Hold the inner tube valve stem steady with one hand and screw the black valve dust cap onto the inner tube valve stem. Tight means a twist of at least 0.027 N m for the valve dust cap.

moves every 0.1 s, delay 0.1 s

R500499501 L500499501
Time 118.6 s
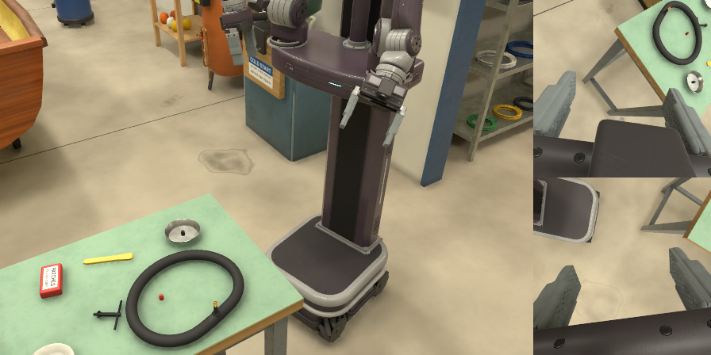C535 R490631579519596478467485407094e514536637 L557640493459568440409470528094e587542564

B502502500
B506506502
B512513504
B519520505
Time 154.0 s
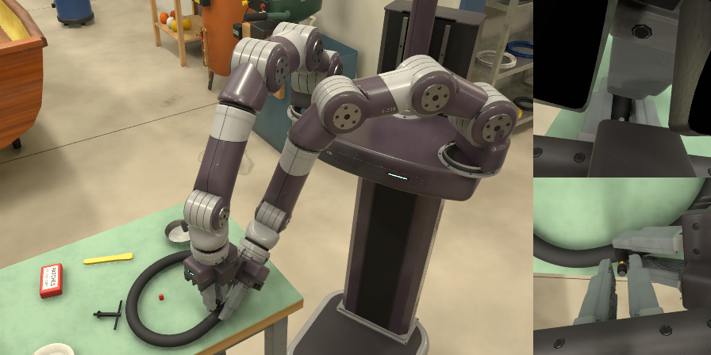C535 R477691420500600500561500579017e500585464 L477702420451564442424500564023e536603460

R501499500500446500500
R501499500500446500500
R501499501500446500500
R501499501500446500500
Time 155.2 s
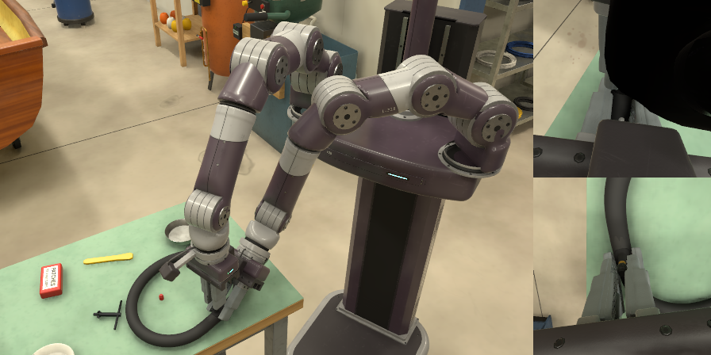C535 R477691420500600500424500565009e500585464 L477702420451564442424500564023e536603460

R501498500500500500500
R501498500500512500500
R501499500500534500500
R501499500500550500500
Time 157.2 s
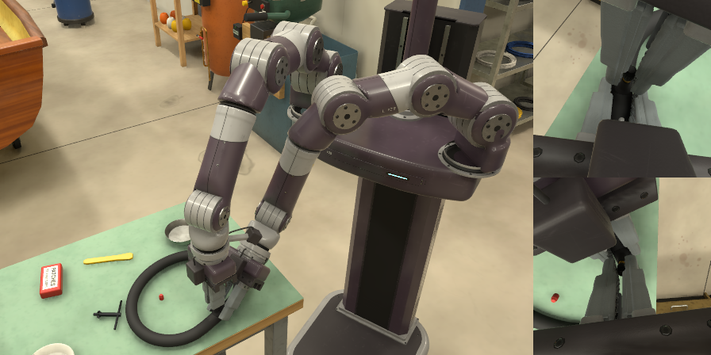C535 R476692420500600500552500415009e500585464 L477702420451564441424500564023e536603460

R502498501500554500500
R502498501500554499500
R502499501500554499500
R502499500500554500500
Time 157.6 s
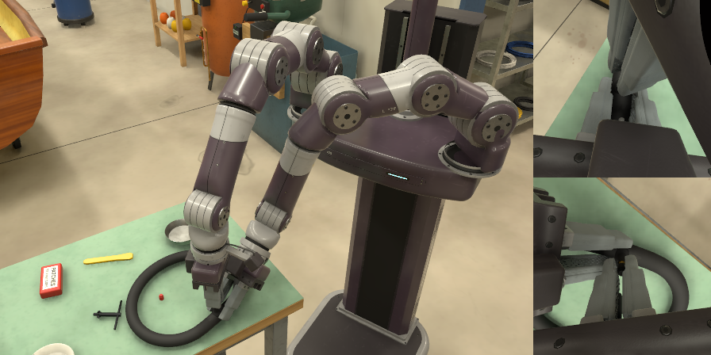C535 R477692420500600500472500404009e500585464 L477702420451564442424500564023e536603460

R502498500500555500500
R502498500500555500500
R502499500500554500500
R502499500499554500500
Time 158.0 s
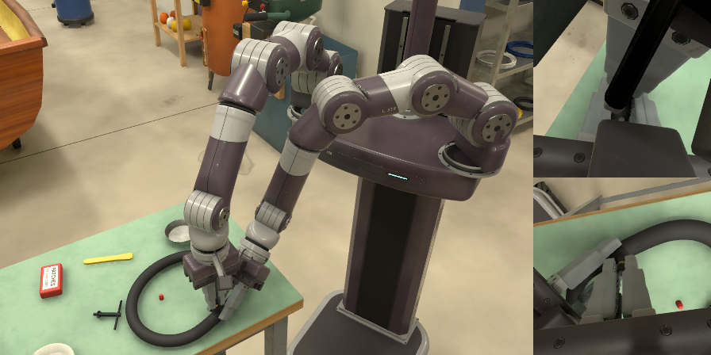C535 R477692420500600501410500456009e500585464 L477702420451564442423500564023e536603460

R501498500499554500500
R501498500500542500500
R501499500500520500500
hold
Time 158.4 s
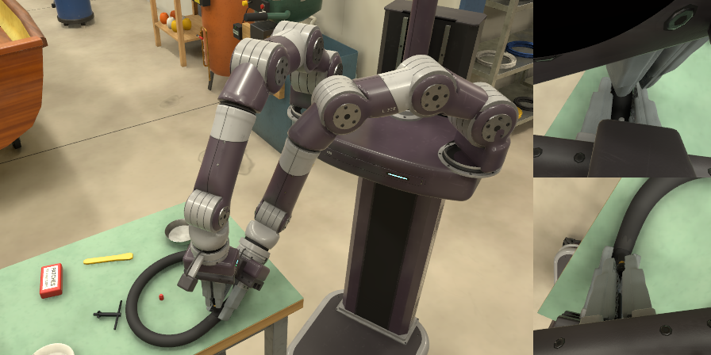C535 R477692420500600500403500523009e500585464 L477702420451564442424500564023e536603460

hold
R502498500500500500515
R502498500500500500508
hold
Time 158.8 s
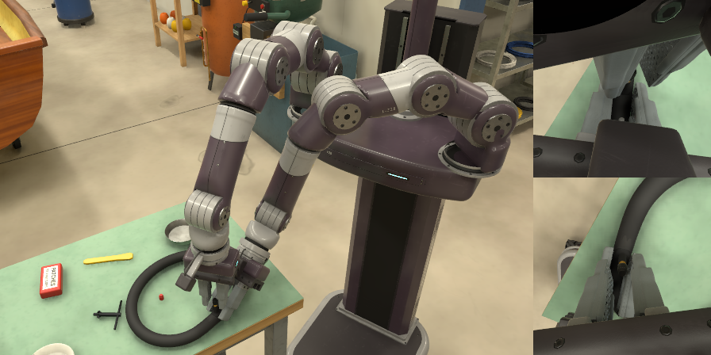C535 R477691420500600500403500524023e500585464 L477702420451564442424500564023e536603460

hold
R501499501500496500500
R501499501500477500500
R501499500500456500500
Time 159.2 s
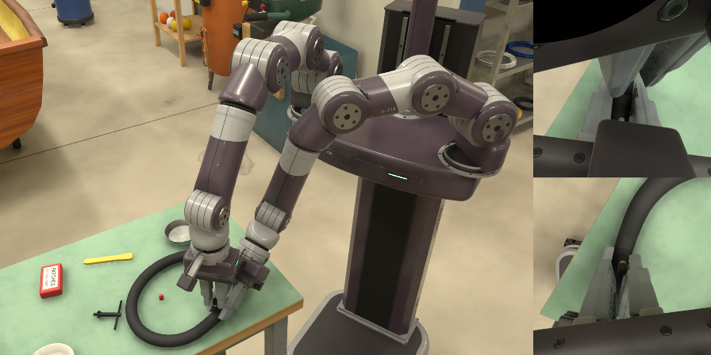C535 R477691420500600500401500517017e500585464 L477702420451564442424500564023e536603460

R501499500500447500500
R501499501500446500500
R501499501500446500500
R501499500500446500500
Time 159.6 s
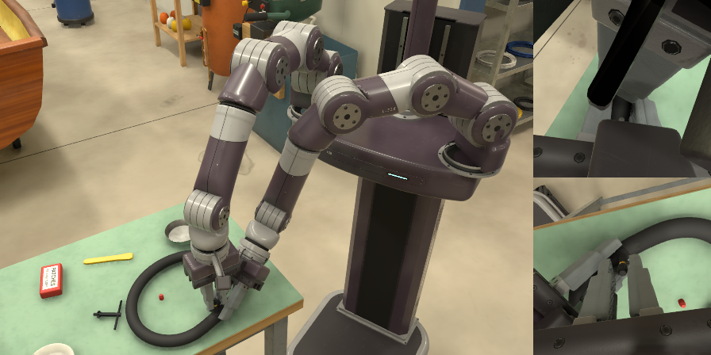C535 R477691420500600500419500442017e500585464 L477702420451564442424500564023e536603460

R501499500500446500500
R501499500500446500500
R501499501500446500500
R502499501500446501500
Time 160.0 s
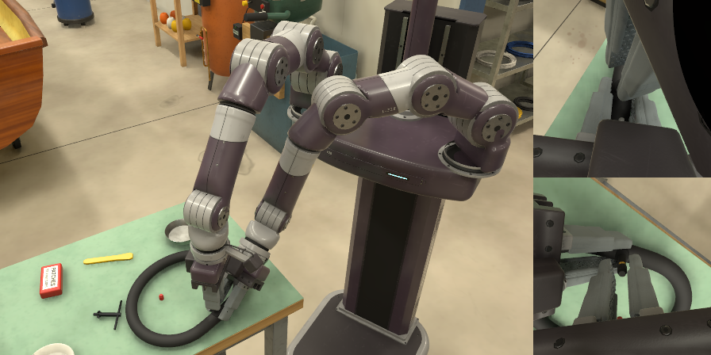C535 R477691420500600500488500401017e500586464 L477702420451564442424500564023e536603460

R502499500500445501500
R501499500500445500500
R501499501500446500500
R501499501500446500500
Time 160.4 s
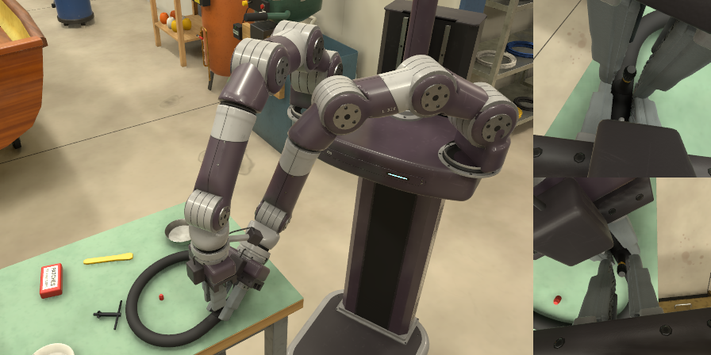C535 R477691420500600500566500425017e500585464 L477702420451564442424500564023e536603460

R501499500500446500500
R501499500500446501500
R501499501500446501500
R502499501501446500500
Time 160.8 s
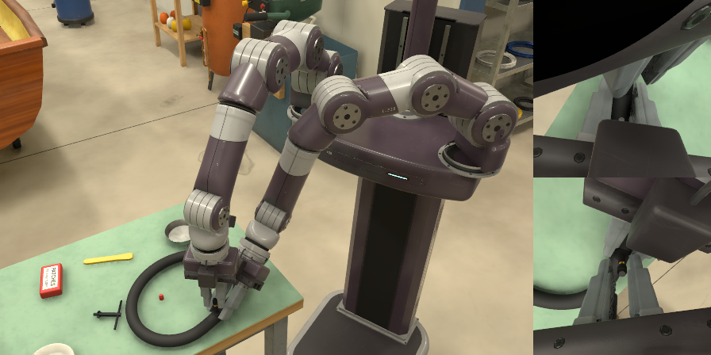C535 R477691420500600500600500497017e500585464 L477702420451564442424500564023e536603460

R501499500501446500500
R501499500500446501500
R501499501499446501500
R502499501500445500500
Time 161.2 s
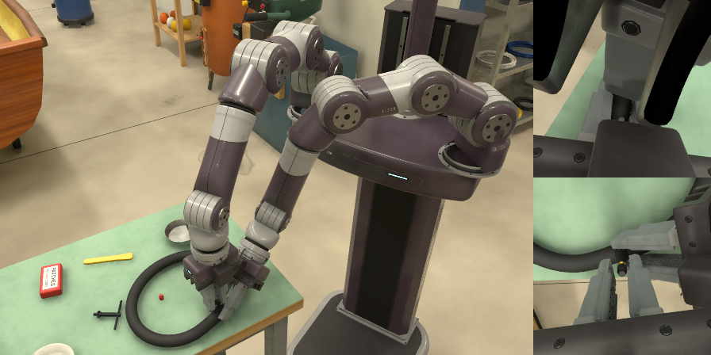C535 R477691420500600500570500572017e500586464 L477702420451564442424500564023e536603460

R501499501500446500500
R501499500500446500500
R501499500500446501500
R501499500500446501500
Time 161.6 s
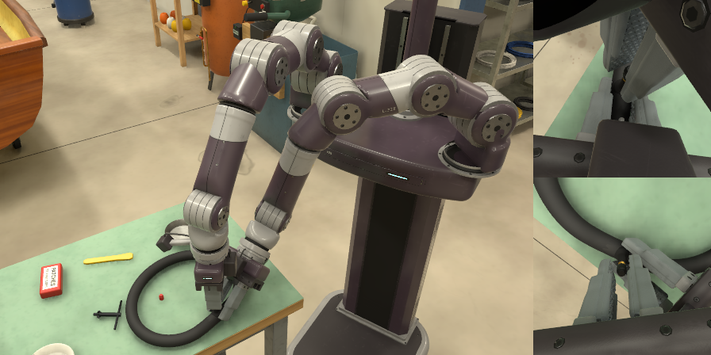C535 R477691420501600500494500600017e500586464 L477702420451564442424500564023e536603460

R502499501500446500500
R502499501500449500500
R501499501500469500500
R501499500500490500500
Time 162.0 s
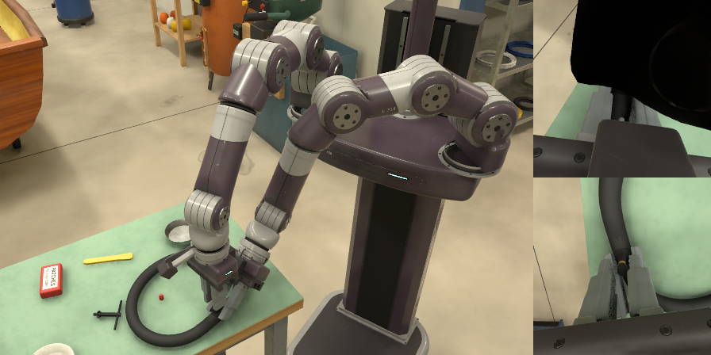C535 R477691420500600500427500568017e500586464 L477702420451564442424500564023e536603460

hold
R501499500500500500483
hold
hold
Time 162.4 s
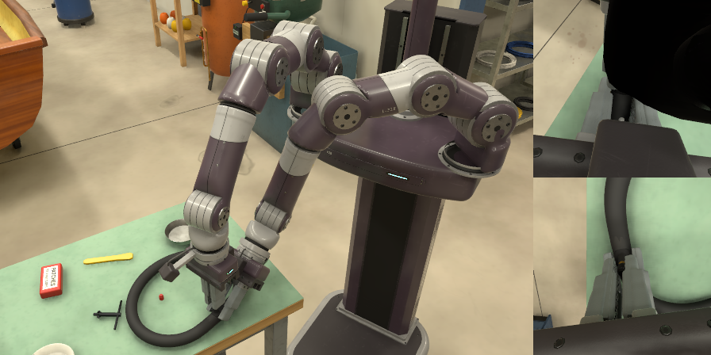C535 R477691420500600501424500565009e500586464 L477702420451564442424500564023e536603460

hold
R501499501500504500500
R501499501500523500500
R501499501500543500500
R501499500500552500500
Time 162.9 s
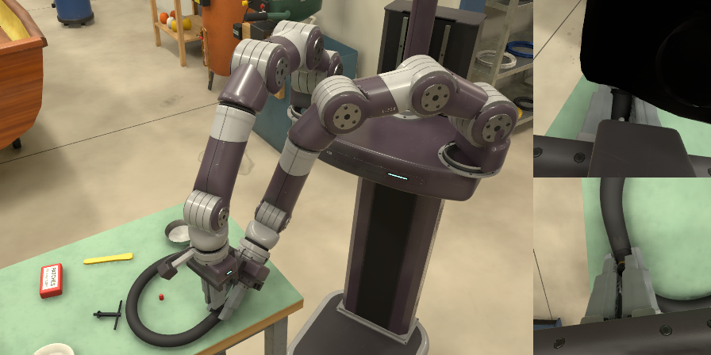C535 R477692420501600500435500576009e500586464 L477702420451564442424500565023e536603460

R501499501500554500500
R501499501500555500500
R502499501500555500500
R502499501500554500500
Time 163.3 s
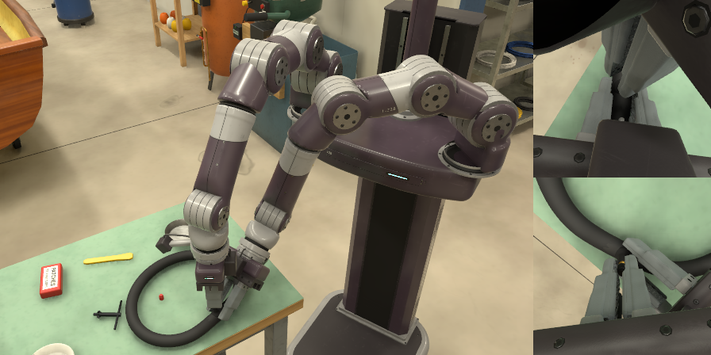C535 R477692420500600500511500599009e500586464 L477702420451564442424500565023e536603460

R501499501501554500500
R501499501501554499500
R501499501500554500500
R501499501500554500500
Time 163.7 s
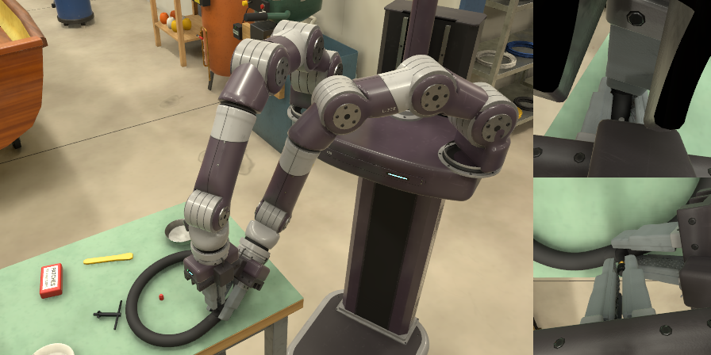C535 R477692420500600500580500559009e500586464 L477702420451564442424500565023e536603460

R502499501500554500500
R502499501500554500500
R501499501500554499500
R501499501500555499500
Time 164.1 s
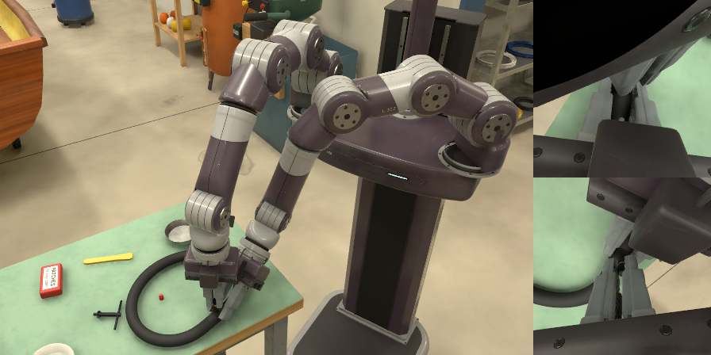C535 R477692420499600500598500481009e500586464 L477702420450564442424500565023e536603460

R502499501500555500500
R502499501500554500500
R502499501500554499500
R502499501500554499500
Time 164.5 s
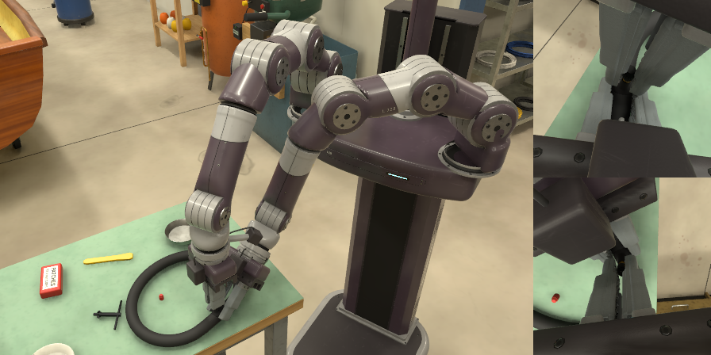C535 R477692420499600500552500414009e500586464 L477702420451564441424500564023e536603460

R501499501500554500500
R501499501500554500500
R502499500500554500500
R502499500500554500500
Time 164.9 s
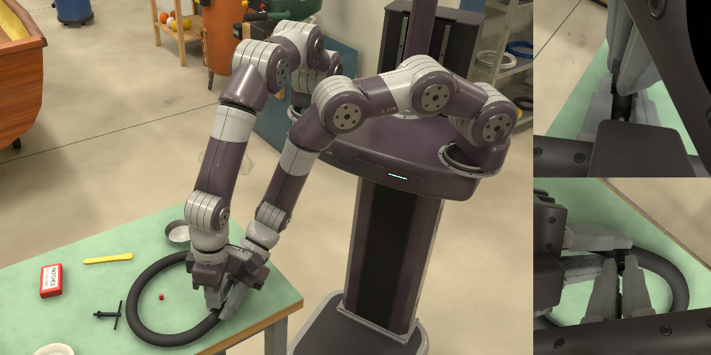C535 R477692420500600500472500404009e500586464 L477702420451564442424500565023e536603460

R502499500499554500500
R502499500499554500500
R501499501500554500500
R501499500500555499500
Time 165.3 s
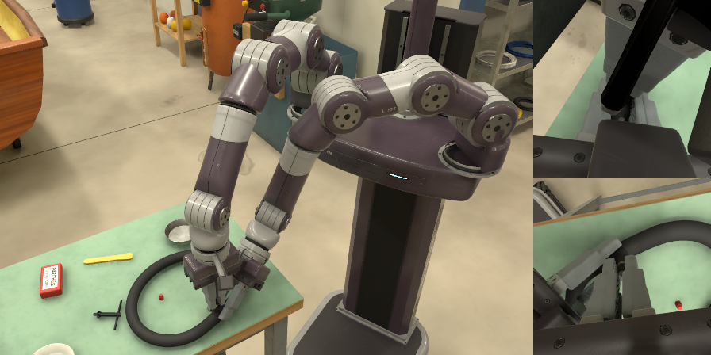C535 R477692420500600500410500456009e500586464 L477702420451564441423500564023e536603460

R501499500500551500500
R502499500500531500500
hold
R502499501500501500500
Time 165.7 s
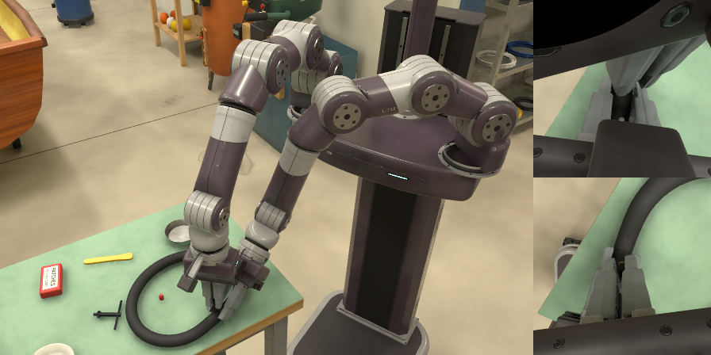C535 R477692420500600500403500522009e500586464 L477702420451564442424500564023e536603460

hold
R501499501500500500514
R501499500500500500508
hold
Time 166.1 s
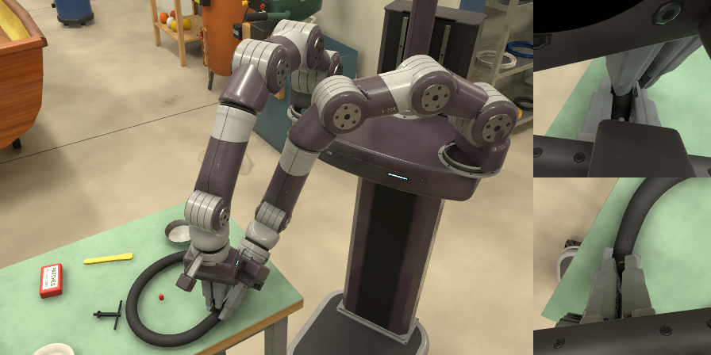C535 R477692420500600500403500523021e500586464 L477702420450564442424500564023e536603460

hold
R501499501500496500500
R501499501500477500500
R501499500500457500500
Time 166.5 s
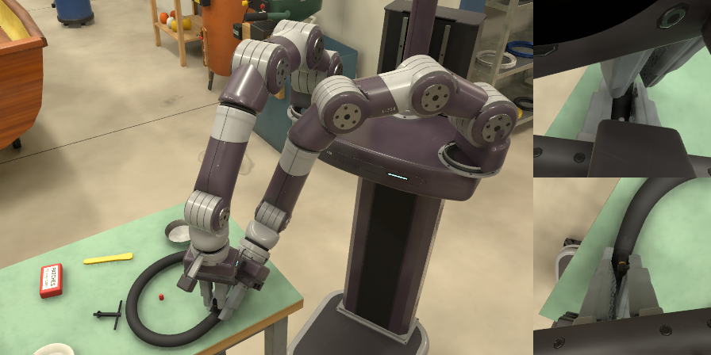C535 R477692420500600500401500516017e500586464 L477702420451564442424500564023e536603460

R501498500500448500500
R502498500500446500500
R502499501500446500500
R501499501500446500500
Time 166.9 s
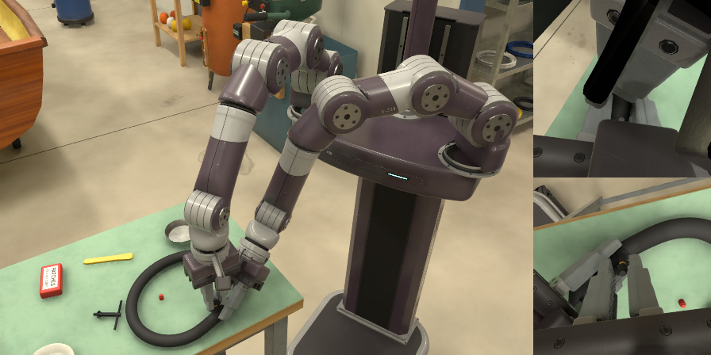C535 R477692420500600500425500434017e500586464 L477702420451564442424500564023e536603460

R501499500500445500500
R501499500500445500500
R501499500500446500500
R501499501500446500500
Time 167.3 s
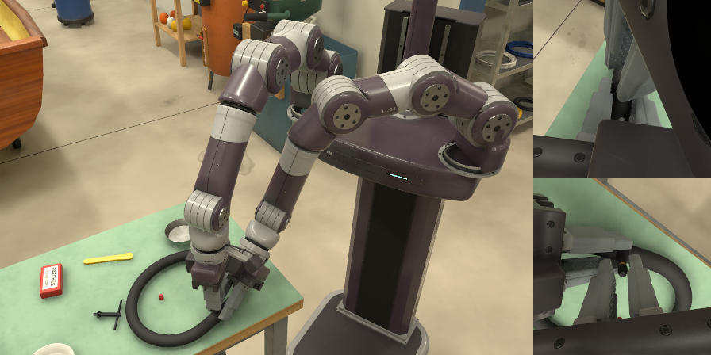C535 R477692420500600500489500401017e500586464 L477702420451564442424500564023e536603460

R501499501500446500500
R501499500500446500500
R501499500500446501500
R501499500500446501500
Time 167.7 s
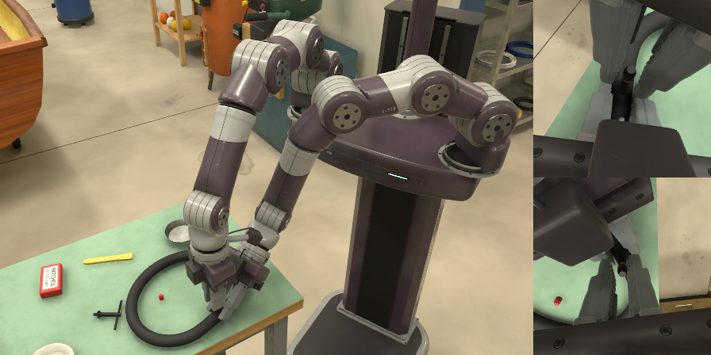C535 R477692420500600500573500432017e500586464 L477702420451564442424500564023e536603460

R502499501500446500500
R502499501500446500500
R501499501500446500500
R501499500500445501500
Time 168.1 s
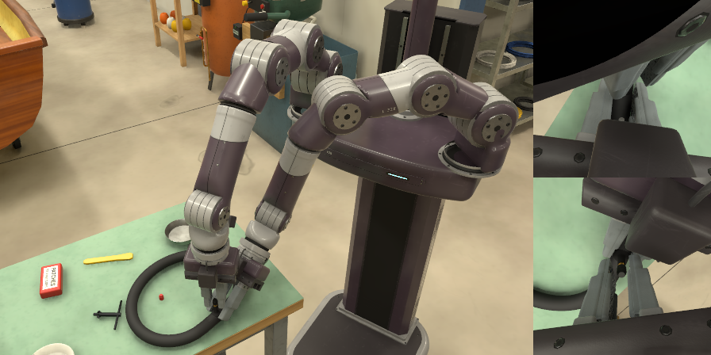C535 R477692420500600500600500497017e500586465 L477702420451564442424500564023e536603460

R501499500500445501500
R501499500500446500500
R501499501500446500500
R501499501500446501500
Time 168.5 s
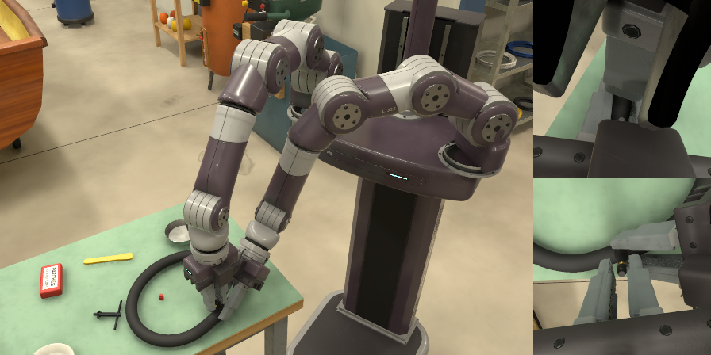C535 R477692420501600500569499572017e500586464 L477702420451564442424500564023e536603460

R501499500500446501500
R502498500500446500500
R502499501500446500500
R501499501500446501500
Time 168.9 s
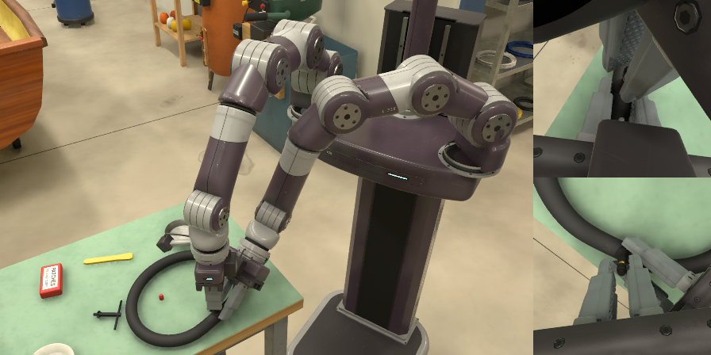C535 R477692420501600500494500600017e500586464 L477702420451564442424500564023e536603460

R501499500500446501500
R501499500500450500500
R501499500500469500500
R501499500500489500500
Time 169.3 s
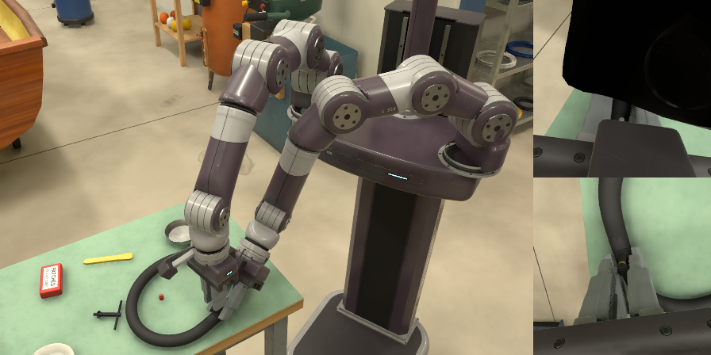C535 R477692420500600501425500566017e500586464 L477702420451564442424500564023e536603460

hold
R501499501500500500483
hold
hold
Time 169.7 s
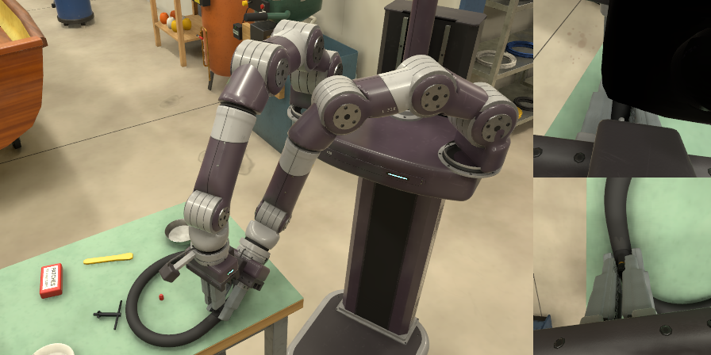C535 R477692420500600501424500565009e500586464 L477702420451564442424500564023e536603460

hold
R501499500500504500500
R501499500500523500500
R501499501499544500500
R501499501500553500500
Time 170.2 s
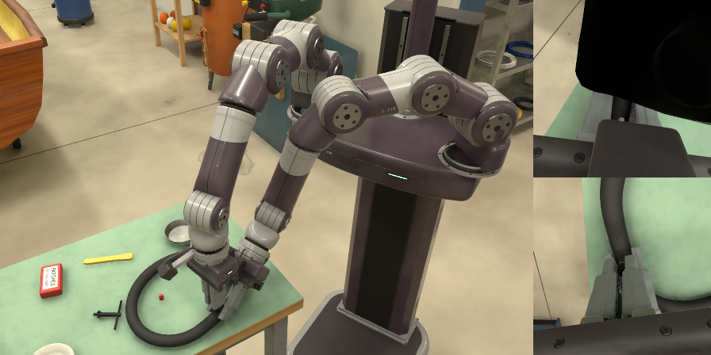C535 R477692420500600501435500576009e500586464 L477702420451564442424500565023e536603460

R501499501500554500500
R501499500500554500500
R502499501500554500500
R502499501500554500500
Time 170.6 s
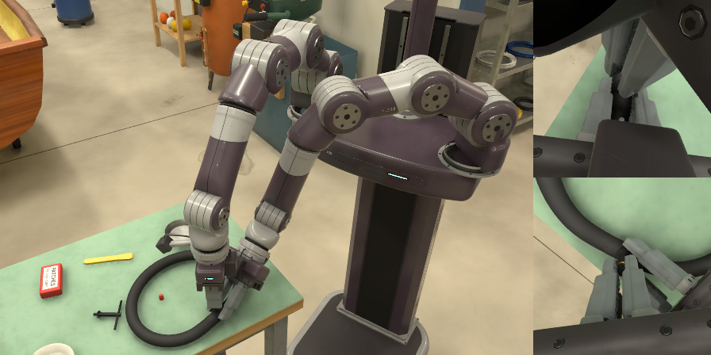C535 R477692420500600500511500599009e500586465 L477702420451564442424500565023e536603460

R501499501500554500500
R501499501500554499500
R501499501500554499500
R501499501501554500500
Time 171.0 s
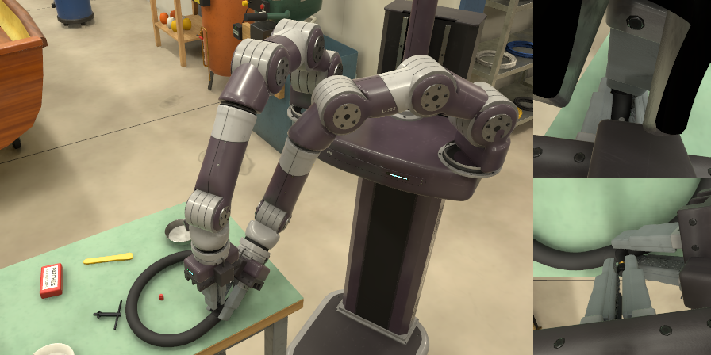C535 R477692420500600500580500560009e500586465 L477702420451564442424500565023e536603460

R502499501501555500500
R502499501500555499500
R501499501500554499500
R501499501500554500500
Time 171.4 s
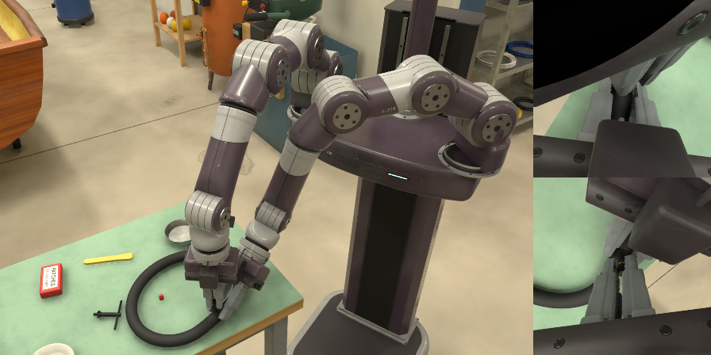C535 R477692420500600500598500480009e500586465 L477702420451564442424500565023e536603460

R502499501500554500500
R502499501500554500500
R502499501500554499500
R501499501500554499500
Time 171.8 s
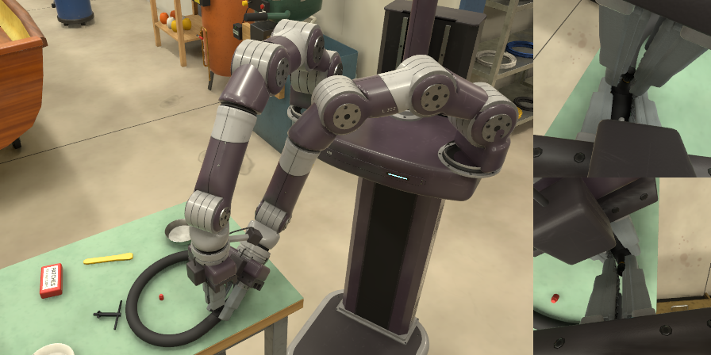C535 R477692420500600500552501415009e500586464 L477702420451564442424500564023e536603460

R501499501500554500500
R502499501500554500500
R502499501500554500500
R502499501500555500500
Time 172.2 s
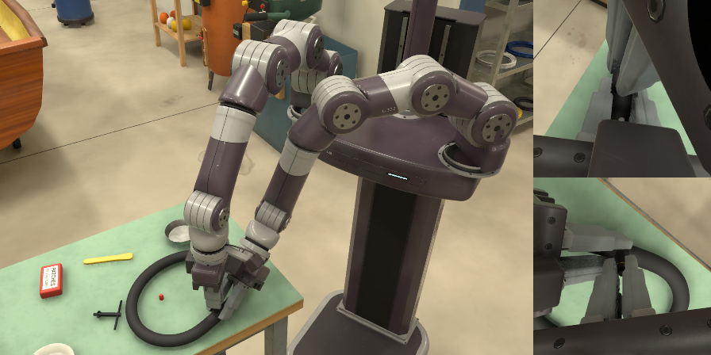C535 R477692420500600500472500404009e500586464 L477702420451564442424500564023e536603460

R502499500500555500500
R501499500500554500500
R501499500500554500500
R501499501500554500500
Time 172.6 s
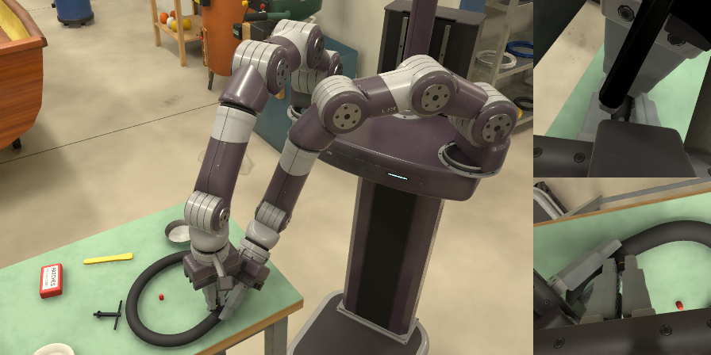C535 R477692420500600501410500456009e500586464 L477702420451565442424500564023e536603460

R502499501500550500500
R502499501500531500500
R502499500500511500500
hold
